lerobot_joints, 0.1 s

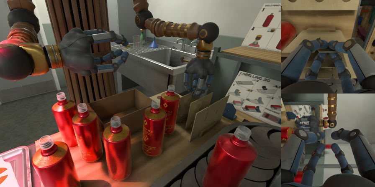R joints 46 10 -43 81 97 -97 -47, 573 -47 414, -5 100 0, 71 4 71, 30, tips 0 -25 179, 25 0 179, 0 25 179, -25 0 179. L joints 25 13 -20 79 4 -91 -47, 626 332 163, 0 0 -100, -75 67 0, 10, tips 0 14 179, 14 0 179, 0 -15 179, -15 0 179. Torso joints 689. Base. Camera 1022 -260 519, -73 48 -49, 54 84 1
{"right_j1.pos": 46.3, "right_j2.pos": 10.0, "right_j3.pos": -43.4, "right_j4.pos": 80.8, "right_j5.pos": 96.6, "right_j6.pos": -96.7, "right_j7.pos": -47.0, "right_grip.pos": 15, "right_thumb_x.pos": 0.0, "right_thumb_y.pos": -24.6, "right_thumb_z.pos": 179.2, "right_index_x.pos": 24.6, "right_index_y.pos": -0.3, "right_index_z.pos": 178.9, "right_middle_x.pos": 0.0, "right_middle_y.pos": 24.7, "right_middle_z.pos": 178.9, "right_ring_x.pos": -24.6, "right_ring_y.pos": -0.3, "right_ring_z.pos": 179.1, "left_j1.pos": 25.1, "left_j2.pos": 12.9, "left_j3.pos": -19.8, "left_j4.pos": 79.2, "left_j5.pos": 4.2, "left_j6.pos": -91.2, "left_j7.pos": -47.4, "left_grip.pos": 5, "left_thumb_x.pos": 0.0, "left_thumb_y.pos": 14.2, "left_thumb_z.pos": 179.2, "left_index_x.pos": 14.3, "left_index_y.pos": 0.2, "left_index_z.pos": 179.2, "left_middle_x.pos": -0.1, "left_middle_y.pos": -15.4, "left_middle_z.pos": 179.2, "left_ring_x.pos": -14.6, "left_ring_y.pos": -0.1, "left_ring_z.pos": 179.4, "t1.pos": 688.5, "forward.pos": 0.0, "left.pos": 0.0, "turn_left.pos": 0.0}

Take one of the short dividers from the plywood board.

{"right_j1.pos": 46.3, "right_j2.pos": 10.0, "right_j3.pos": -43.4, "right_j4.pos": 80.8, "right_j5.pos": 96.6, "right_j6.pos": -96.7, "right_j7.pos": -47.0, "right_grip.pos": 15, "right_thumb_x.pos": 0.0, "right_thumb_y.pos": -24.5, "right_thumb_z.pos": 179.1, "right_index_x.pos": 25.0, "right_index_y.pos": -0.4, "right_index_z.pos": 179.3, "right_middle_x.pos": 0.0, "right_middle_y.pos": 25.1, "right_middle_z.pos": 179.4, "right_ring_x.pos": -24.9, "right_ring_y.pos": -0.4, "right_ring_z.pos": 179.3, "left_j1.pos": 25.1, "left_j2.pos": 12.9, "left_j3.pos": -19.8, "left_j4.pos": 79.1, "left_j5.pos": 4.2, "left_j6.pos": -91.2, "left_j7.pos": -47.4, "left_grip.pos": 3, "left_thumb_x.pos": 0.0, "left_thumb_y.pos": 12.5, "left_thumb_z.pos": 178.6, "left_index_x.pos": 7.7, "left_index_y.pos": 0.2, "left_index_z.pos": 177.3, "left_middle_x.pos": -0.1, "left_middle_y.pos": -11.3, "left_middle_z.pos": 177.3, "left_ring_x.pos": -10.6, "left_ring_y.pos": -0.1, "left_ring_z.pos": 177.0, "t1.pos": 688.5, "forward.pos": 0.1, "left.pos": 0.2, "turn_left.pos": 0.0}
